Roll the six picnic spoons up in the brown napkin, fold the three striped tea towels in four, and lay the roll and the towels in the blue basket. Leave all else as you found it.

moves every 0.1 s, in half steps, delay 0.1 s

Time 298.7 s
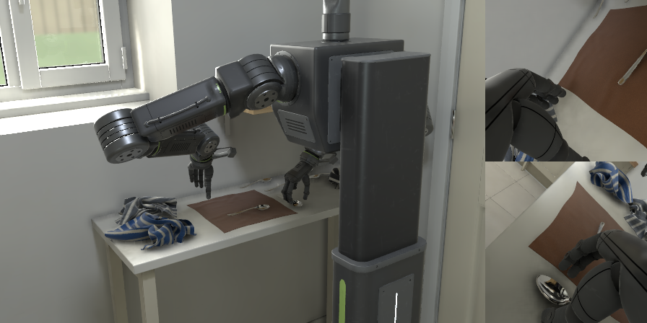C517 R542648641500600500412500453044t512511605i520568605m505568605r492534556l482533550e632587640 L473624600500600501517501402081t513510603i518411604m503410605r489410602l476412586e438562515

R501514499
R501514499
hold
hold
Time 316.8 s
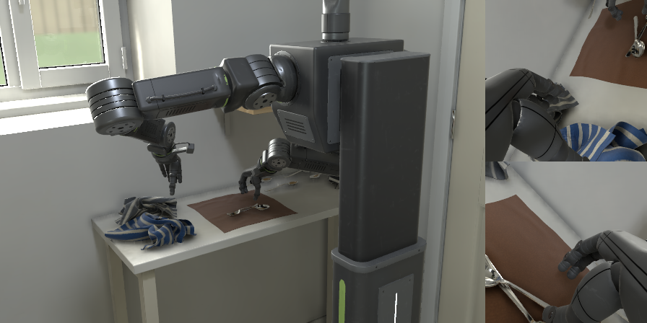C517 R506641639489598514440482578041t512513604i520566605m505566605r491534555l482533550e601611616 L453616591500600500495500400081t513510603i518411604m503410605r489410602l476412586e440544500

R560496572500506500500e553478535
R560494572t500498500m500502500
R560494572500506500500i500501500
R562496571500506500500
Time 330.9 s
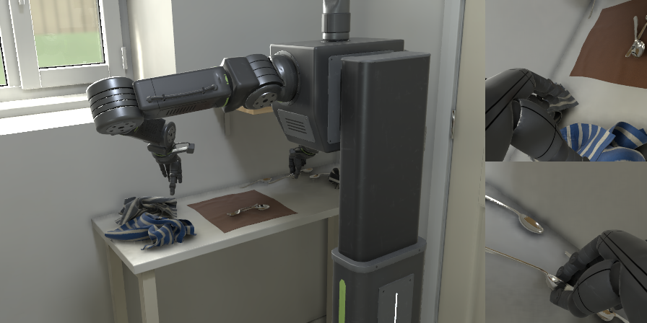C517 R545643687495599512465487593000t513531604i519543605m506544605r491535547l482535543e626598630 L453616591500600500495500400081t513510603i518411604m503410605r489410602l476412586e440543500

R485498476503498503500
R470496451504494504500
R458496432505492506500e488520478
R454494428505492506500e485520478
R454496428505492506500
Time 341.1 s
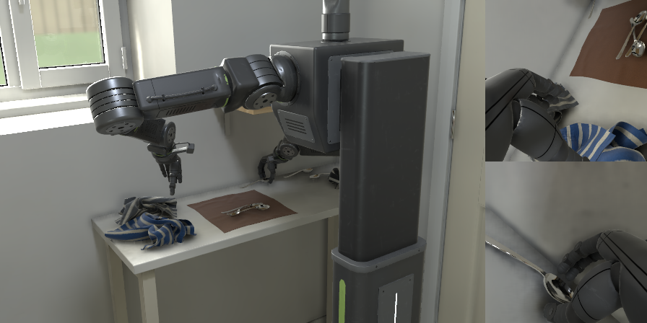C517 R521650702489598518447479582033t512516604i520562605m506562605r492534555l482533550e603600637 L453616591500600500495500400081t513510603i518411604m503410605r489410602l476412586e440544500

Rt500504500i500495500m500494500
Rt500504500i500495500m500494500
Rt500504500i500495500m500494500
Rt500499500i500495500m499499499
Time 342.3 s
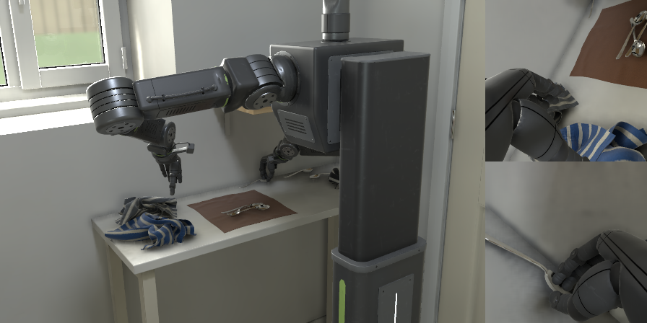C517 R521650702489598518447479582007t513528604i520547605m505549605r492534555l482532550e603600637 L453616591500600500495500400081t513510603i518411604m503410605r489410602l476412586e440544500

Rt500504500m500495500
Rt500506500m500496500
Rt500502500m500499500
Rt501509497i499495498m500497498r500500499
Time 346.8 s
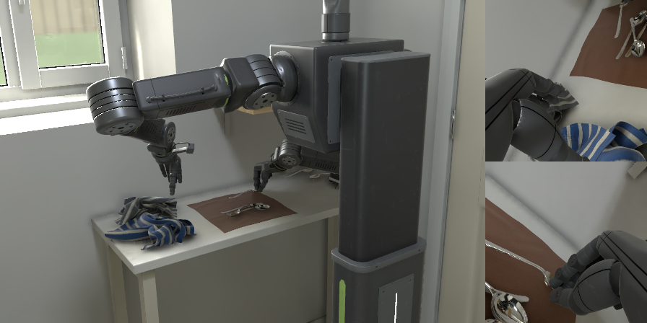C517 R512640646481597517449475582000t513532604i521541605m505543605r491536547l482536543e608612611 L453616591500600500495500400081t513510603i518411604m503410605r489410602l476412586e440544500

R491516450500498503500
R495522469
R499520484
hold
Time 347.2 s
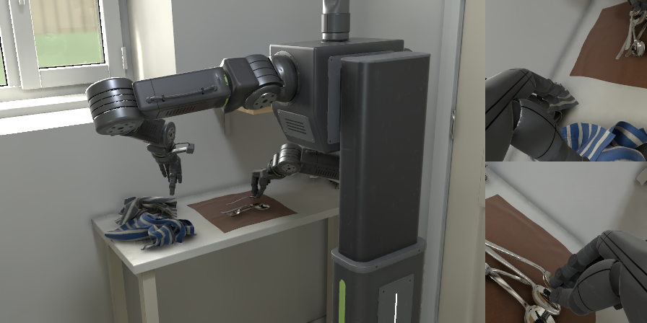C517 R510642637479596517449474582000t513532604i521541605m505543605r491536547l482536543e607614605 L453616591500600500495500400081t513510603i518411604m503410605r489410602l476412586e440544500

hold
hold
Ri496490495
R503502500
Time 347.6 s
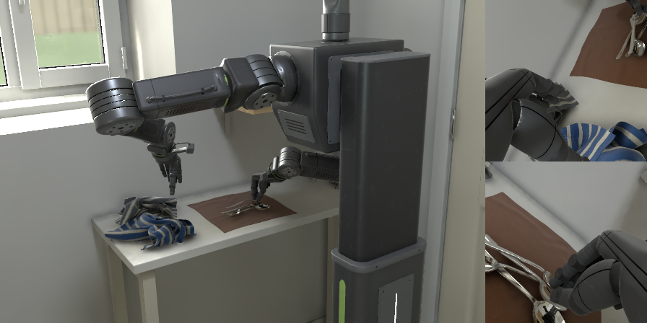C517 R510644636479596517449475582000t513532604i520541605m505543605r491536547l482536543e607614605 L453616591500600500495500400081t513510603i518411604m503410605r489410602l476412586e440544500

R503504500
R503508500t502514494i499493497m500495497
R503508500
R503510497
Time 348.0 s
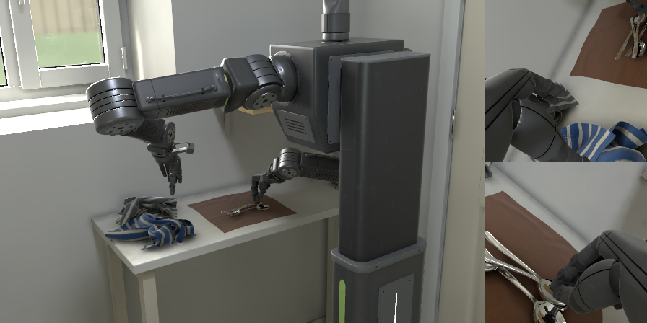C517 R510645636479596517449474582000t512536603i518541605m505540603r491536547l482536543e607614604 L453617591500600500495500400081t513510603i518411604m503410605r489410602l476412586e440544500

R503508497
R501508499e500500506
R503508500
Rt501506498i499496499m499498500r500501498l500500499
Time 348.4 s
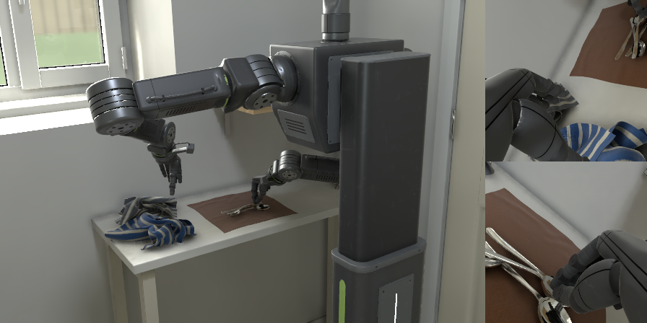C517 R510646636479596517449474582000t513536603i519541605m506540603r491536547l482536543e607614604 L453617591500600500495500400081t513510603i518411604m503410605r489410602l476412586e440544500

Rt501500500i501499500m499501501r500500499
Rm499501501r500499502l501499501
Rr500499503l501499503
Rr500499503l501499503
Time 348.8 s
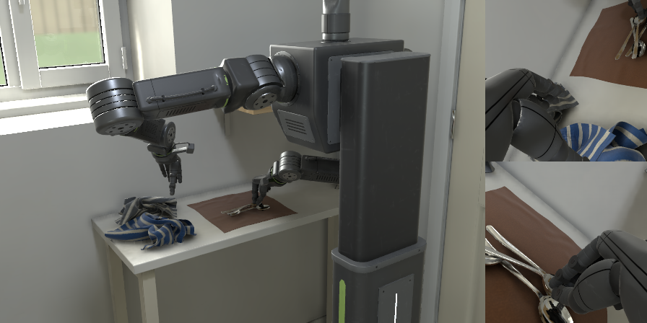C517 R510647636479596517449474582000t513534604i520541605m505541604r491536547l482535543e608614605 L453616591500600500495500400081t513510603i518411604m503410605r489410602l476412586e440544500

hold
Rt500499500i500503500m501504500r500499502l500500501
Rt500491501i500510501m501511501r500498503l500500501
Rt500486500i500516500m501514500r500499506l501498503
Ri501515501m500513501l501498503
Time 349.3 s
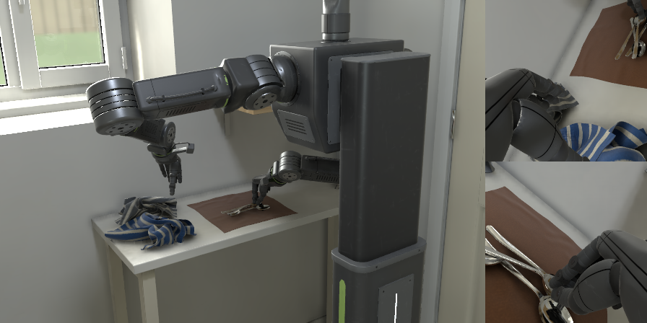C517 R510647636479596517449475582000t513532604i520542606m505546605r492534551l482534545e608614605 L453616591500600500495500400081t513510603i518411604m503410605r489410602l476412586e440544500

Rt500493500i500512499m500508500
Ri500506499l500500501
Rl500500501
Rl500500501
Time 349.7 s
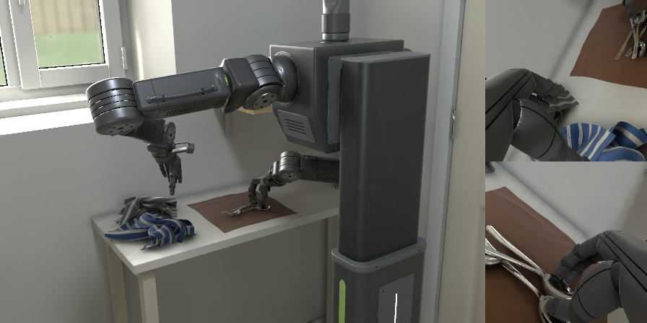C517 R510647636479596517449475582025t513520604i520558606m505558605r492534555l482533548e608614605 L453616591500600500495500400081t513510603i518411604m503410605r489410602l476412586e440544500

Rl500500501
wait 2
R503486500t500498500i500502500m500502500
R506474503501500499500t500497500i500503500m500503500
R510466513t500496500i500503500m500504500
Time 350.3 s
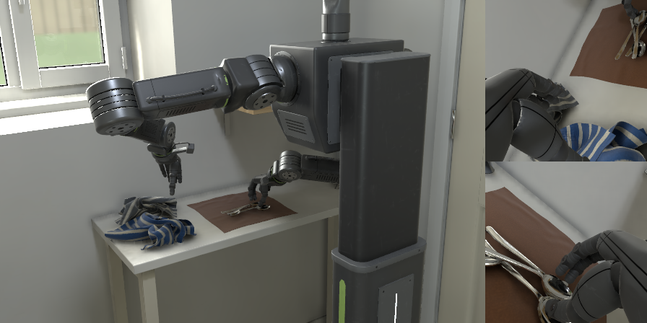C517 R510646636479596517449474582028t513519604i520560605m506560605r492534556l482533550e608614605 L453617591500600500495500400081t513510603i518411604m503410605r489410602l476412586e440544500

R518470525503502497500
R528478545m500501500
R539486562502500496500
R547494579
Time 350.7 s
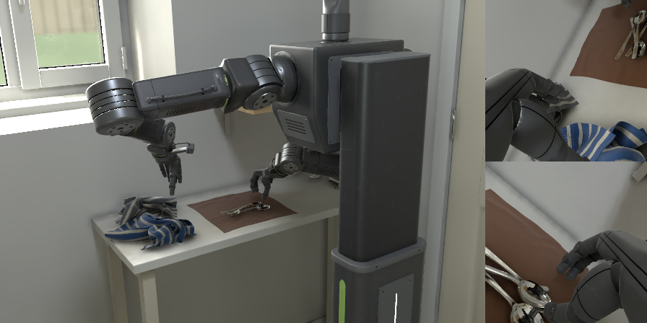C517 R513641641480596518449474582034t513516604i520562605m506563605r492534556l482533550e609613607 L453617591500600500495500400081t513510603i518411604m503410605r489410602l476412586e440544500

R553498588e544474555
R555500594501500499500e547470555
R558500594501500499500e545466554
R557498595502500496500
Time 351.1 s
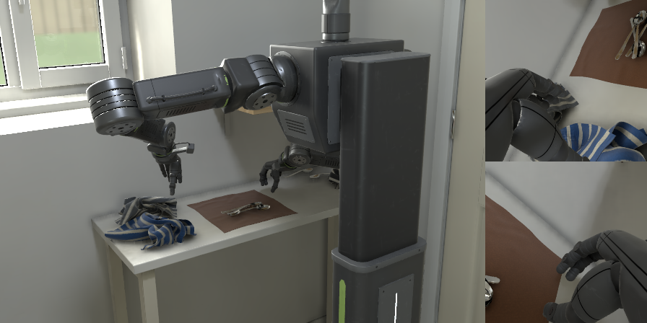C517 R521641656482597518448475582034t513516604i520562605m506563605r492534556l482533550e616609616 L453616591500600500495500400081t513510603i518411604m503410605r489410602l476412586e440544500

R555498594
R555500594
R557500592501500499500
R558500594503500497500
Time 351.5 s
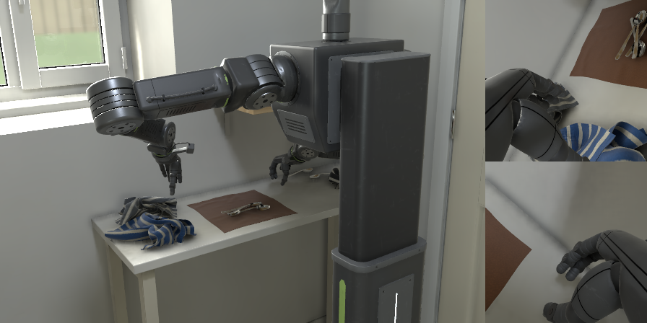C517 R531641673484597519447475581034t513516604i520562605m506563605r492534556l482533550e623604624 L453617591500600500495500400081t513510603i518411604m503410605r489410602l476412586e440544500

R557498592
R555500594502500496500
R554500589e520460542
R551502584500498497500
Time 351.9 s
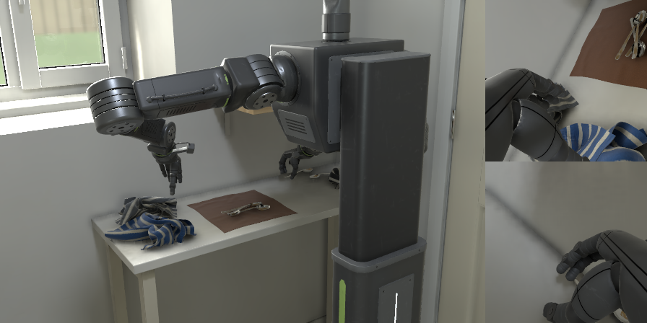C517 R540641689485597519446476581034t513516604i520562605m506563605r492534556l482533550e628597630 L453616591500600500495500400081t513510603i518411604m503410605r489410602l476412586e440544500

R547502576
R543502569
R541504563
R539504559
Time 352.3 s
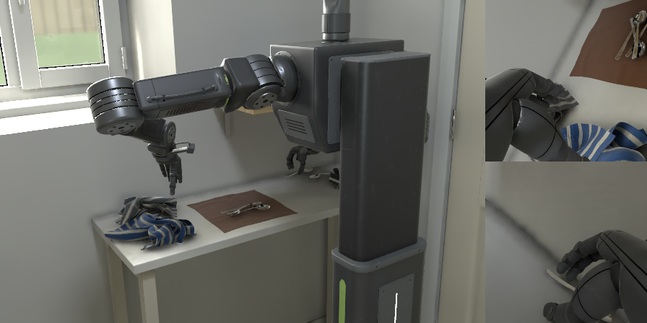C517 R548642703486597519445476580034t513516604i520562605m506563605r492534556l482533550e630591637 L453616591500600500495500400081t513510603i518411604m503410605r489410602l476412586e440544500

R539506556
R538506555499498499500
R538506555
R537504556
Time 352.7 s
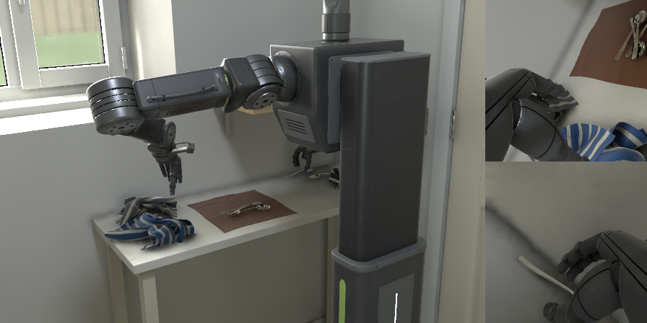C517 R554643713486597518445477580034t513516604i520562605m506563605r492534556l482533550e630587640 L453616591500600500495500400081t513510603i518411604m503410605r489410602l476412586e440544500

R538506555
R538506555
R535504552
R526502536
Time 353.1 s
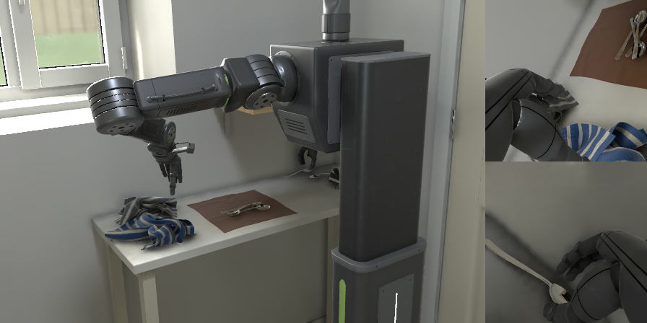C517 R560645723486597518444477580034t513516604i520562605m506563605r492534556l482533550e629583645 L453616591500600500495500400081t513510603i518411604m503410605r489410602l476412586e440544500

R515500519
hold
hold
hold
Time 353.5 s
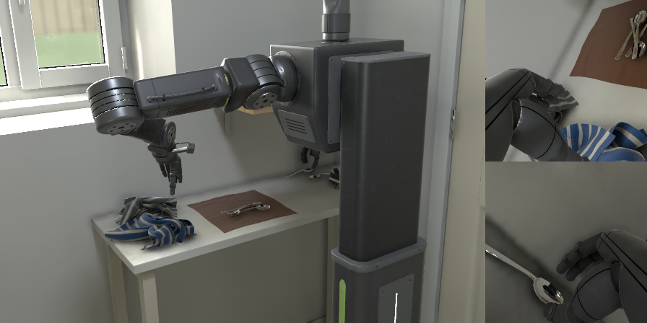C517 R563645726487597518445477580034t513516604i520562605m506563605r492534556l482533550e628581647 L453616591500600500495500400081t513510603i518411604m503410605r489410602l476412586e440544500

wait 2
R499500499499500499500
R497504500497500497500
R496506501497500497500
R494508503496502496500
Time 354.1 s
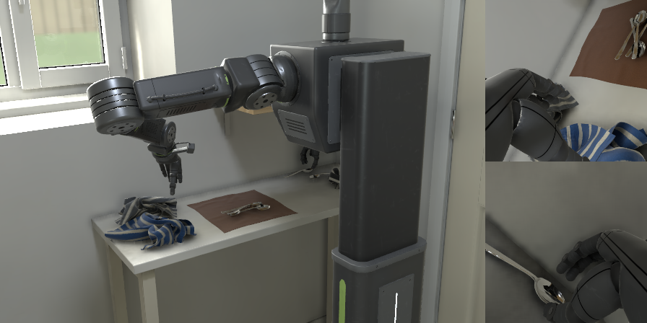C517 R562646726487598517444479580034t513516604i520562605m506563605r492534556l482533550e627581647 L453616591500600500495500400081t513510603i518411604m503410605r489410602l476412586e440544500

R494510500
R494510500497502497500
R497510500
R499512501499500499500
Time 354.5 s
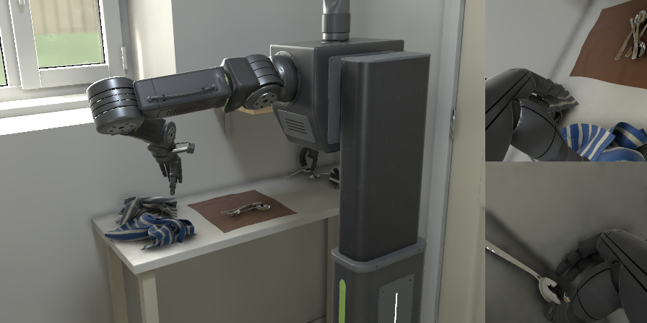C517 R561647727489598516445481581033t513516604i520562605m505562605r492534556l482533550e625582648 L453616591500600500495500400081t513510603i518411604m503410605r489410602l476412586e440544500

R500512500
R500512500m500502500
R500510500
hold
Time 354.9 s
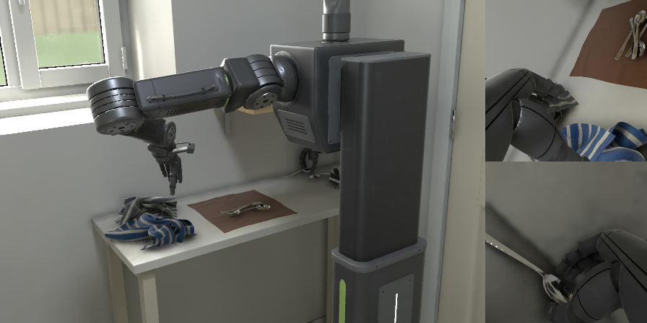C517 R561650727490598515445482581033t513516604i520562605m506561605r492534556l482533550e623583648 L453616591500600500495500400081t513510603i518411604m503410605r489410602l476412586e440544500

R500496500m499503501
hold
hold
hold
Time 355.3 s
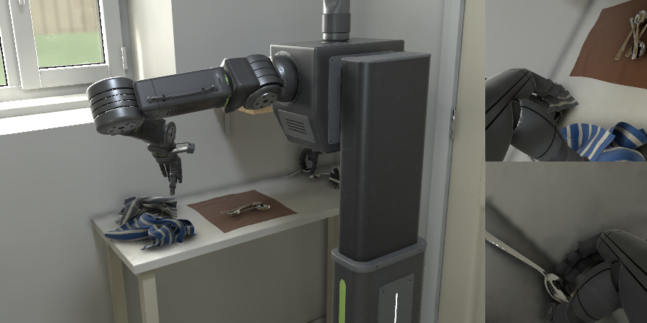C517 R561650727490598515445482581033t513516604i520562605m505562606r492534556l482533550e623583648 L453616591500600500495500400081t513510603i518411604m503410605r489410602l476412586e440544500

Rm500503500
hold
Rt500505500i500495500m500495500
hold
Ri500494500m500494500
Rt500504500i500494500m500494499
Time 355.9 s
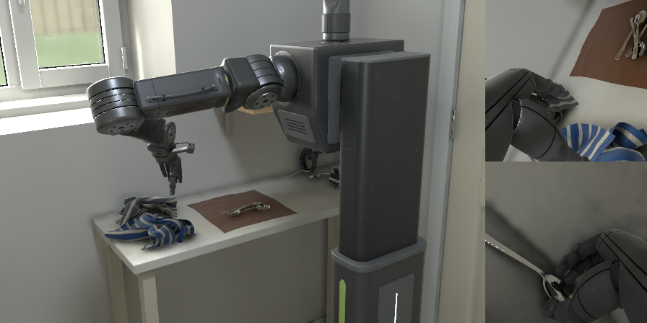C517 R561649727490598515445482581025t513520604i520558605m505558606r492534556l482533550e623583648 L453616591500600500495500400081t513510603i518411604m503410605r489410602l476412586e440544500

R500498497t500504500i500494500m500494500
Ri500494500m500494500
Rt500504500i499494500m500495500
Rt500504500i499494500m500494500
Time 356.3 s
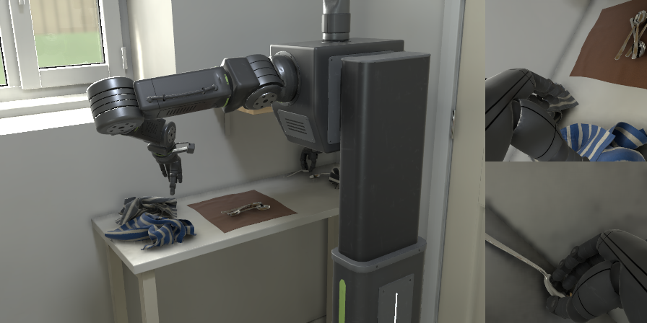C517 R561649727490598515445482581014t513524604i520551606m505551606r492534556l482533550e623583648 L453616591500600500495500400081t513510603i518411604m503410605r489410602l476412586e440544500

Rt500504500i500494500m500494500
Rt500504500i500494500m500495500
Rt500505500i500495499m500495499
Rt499505500
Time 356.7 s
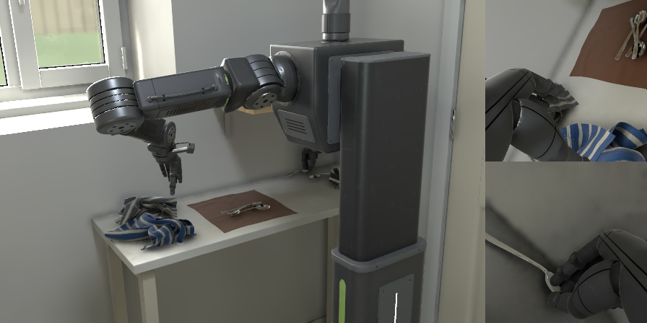C517 R561649727490598515445482581003t513528604i520544606m505544606r492534556l482533550e623583648 L453616591500600500495500400081t513510603i518411604m503410605r489410602l476412586e440544500

Rt500502500m500499500
Rt500507498i499496499m500498499r500500499
Rt501513495i498493498m500494497r500500497l500501498
Rt502518492i497491496m499492495l501500498
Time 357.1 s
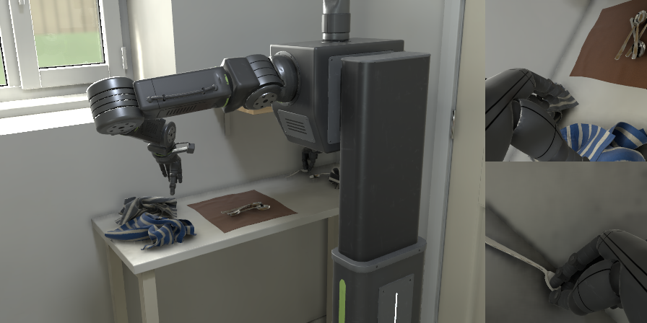C517 R561649727490598515445482581000t513531605i520542606m505542605r492534555l482533550e623583648 L453616591500600500495500400081t513510603i518411604m503410605r489410602l476412586e440544500

Rt502516493l501500498
Rt502517493i498490496m499491495r500500498l501501498
Rt502513495i499493497m500494497r500500498l501500498
Rr500500498l500500498
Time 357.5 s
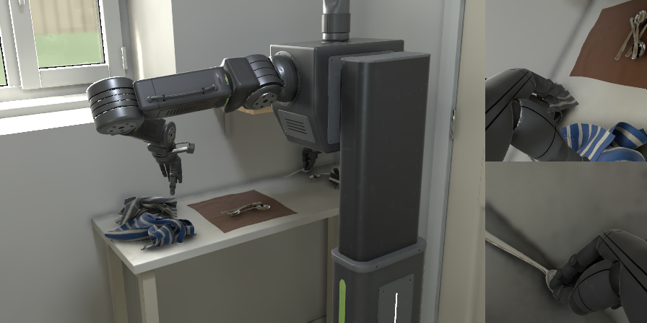C517 R561649727490598515445482581000t513537602i521540605m504539603r492534552l483534547e623583648 L453616591500600500495500400081t513510603i518411604m503410605r489410602l476412586e440544500

Rr500500498l500500498
Rr500500498l500500498
R501500499r500500498
R500502500r500501498l500501499
R500502500t502506498i499499499m502498499r500501498l500501498
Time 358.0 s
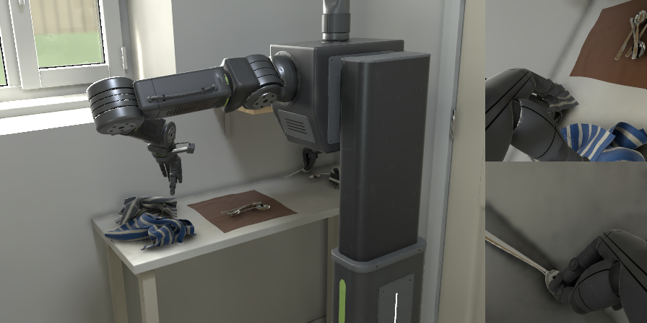C517 R561650727490598515445482581000t512536603i520538604m503539603r492534549l482533544e623583648 L453616591500600500495500400081t513510603i518411604m503410605r489410602l476412586e440544500

R500504500t501499501i500502501m502501501l500501499
R501504499t501499500m501501501r500501500l500501500
R501504499t501503499i499500500m500499500r500501502l500500502
R501504499t502510496i498496498m500495497
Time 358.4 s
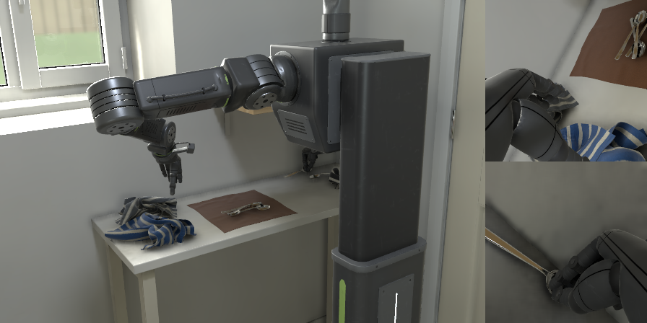C517 R561650727490598515445482581000t512534604i520540605m505540605r492535548l482535543e622583648 L453616591500600500495500400081t513510603i518411604m503410605r489410602l476412586e440544500

R500506500t501507497i499497498m500497498r500501500l500500501
R500506500t501506498i499495498l500500499
R501498499t501504499i499496499r500500499l501500500
Ri499496499m500498500r500499501
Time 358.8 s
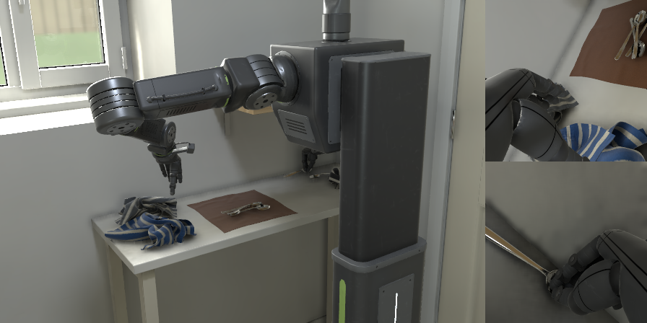C517 R561651727490598515445482581000t513534603i520540605m505539604r492536549l482535544e622583648 L453616591500600500495500400081t513510603i518411604m503410605r489410602l476412586e440544500

Rl500500501
Rt501506498i499498499m500498499
Rt501508498i499497499
Rt501509497m499497498
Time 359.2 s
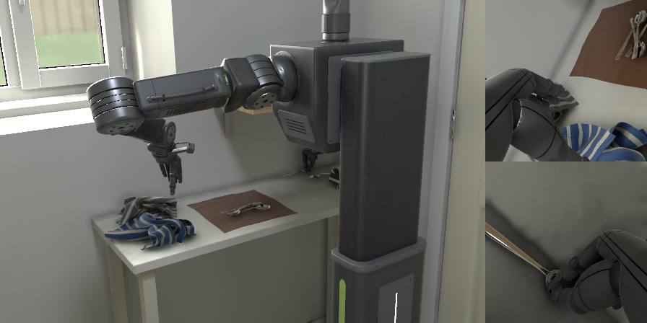C517 R561650727490598515445482581000t513534604i519539605m506539604r492535550l482534545e622583648 L453616591500600500495500400081t513510603i518411604m503410605r489410602l476412586e440544500

Rt501510496i499496498r500500499l500500499
R503500497t500502499i500499499m500500499r500501498l500501498
R504500493t500502499i499497498m500498499r500500499l501500500
R506500489t501505499i499497499r500500501
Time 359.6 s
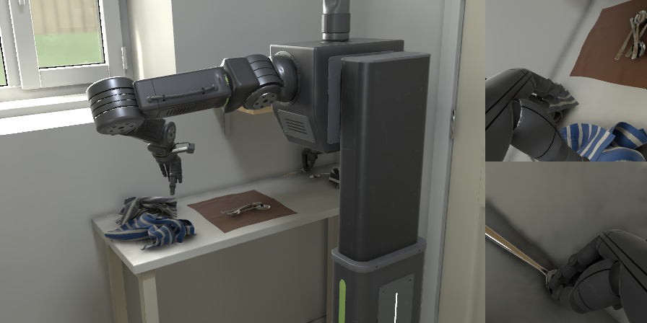C517 R561650727490598515445482581000t513535603i520541605m505540604r492535548l482535544e622583648 L453616591500600500495500400081t513510603i518411604m503410605r489410602l476412586e440544500

R509500486t501506498
R509500486t501508497m499497498
R510500485t501508497i498495498m499496498
R509500486t501509497i498494498
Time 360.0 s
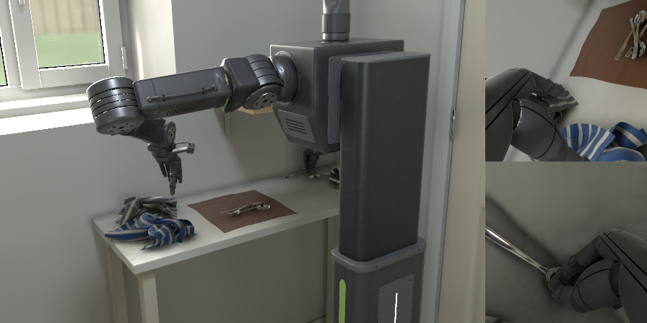C517 R562650725490598515445482581000t513536603i521541605m505540604r492535550l482534545e624583647 L453616591500600500495500400081t513510603i518411604m503410605r489410602l476412586e440544500

R509500486t501509496m500495497r499500499
R509498486r499501498l500500499
R508498485t500499500i499499499m500499500l500500498
R506498486m499500501r500500499l500500499
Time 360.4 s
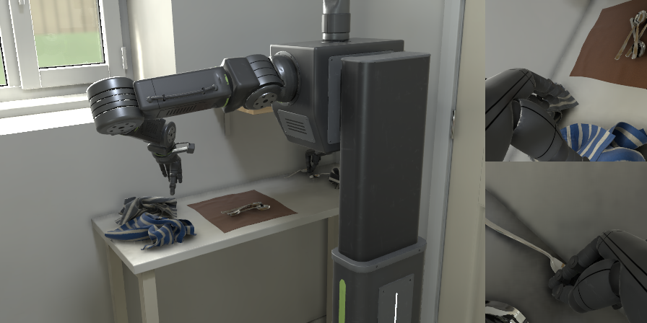C517 R564651723490598515445482581000t513536603i520541605m506540604r491536549l482534544e627583646 L453616591500600500495500400081t513510603i518411604m503410605r489410602l476412586e440544500

Rr500499501l500500501
Rr500499502
R503498497i500501500m500500499l500499502
hold
Rr500500501
R501496499501500501500t500501499l501500501
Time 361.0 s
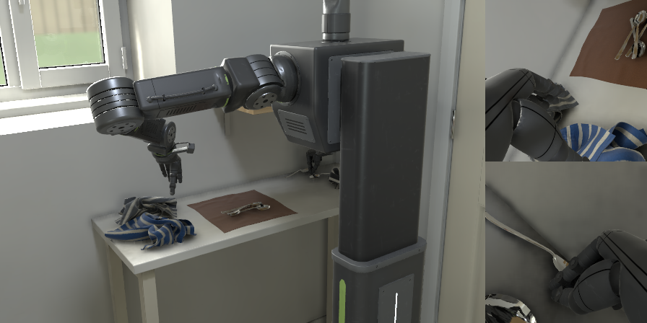C517 R565651722490598515445482581000t512534604i519539605m505540604r491535550l482534545e629584645 L453616591500600500495500400081t513510603i518411604m503410605r489410602l476412586e440544500

R501490499506500503500t500499500i502507502m500503501r500500502l501500501
R501484499508498506500t500496500i502509502m501507501r500500503l501499502
R500482497511498506500t500495501i502509501m501508501r500501503l501499503
R500482497511498509500i501508500m500506500r500500502l500499502
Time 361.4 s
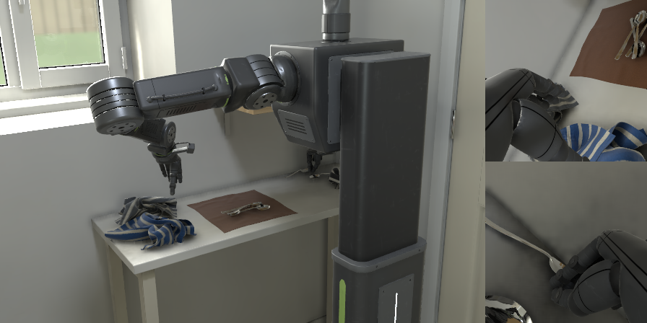C517 R565649722488598518445478580000t512532604i520543606m505545605r491535553l482533547e630584644 L453616591500600500495500400081t513510603i518411604m503410605r489410602l476412586e440544500

R499484499511498509500t500496500i500509500m500505500r500500502
R499486501511498509500i500505499l500500501
R496488504t500497500i500505499m500504500r500499501
R494494505t501497500i499503499m500504500
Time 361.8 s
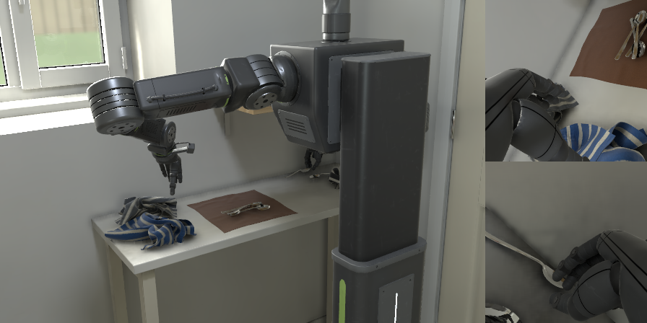C517 R564646722483596524445471578011t512527604i521551606m505551605r492535555l482532549e632585642 L453616591500600500495500400081t513510603i518411604m503410605r489410602l476412586e440544500

R493496510t501496501i499504500m500504500
R493498513t500496500i500504500m500504500
R491500514t500496500i500504500m500504500
R491500514t500496500i500504500m500504500
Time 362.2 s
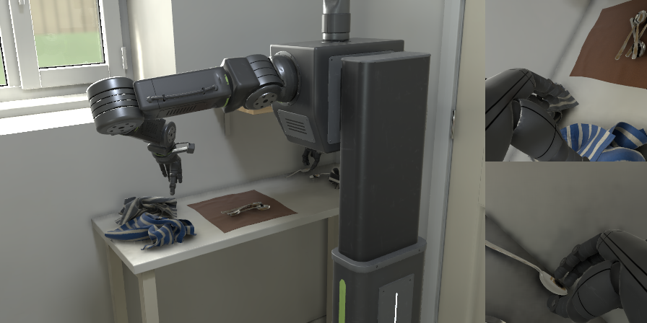C517 R563646724482595525445470578020t513523604i520556605m505555605r492534555l482532550e630585643 L453616591500600500495500400081t513510603i518411604m503410605r489410602l476412586e440544500

R491500514t500496500i500504500m500504500
R493498513
hold
hold
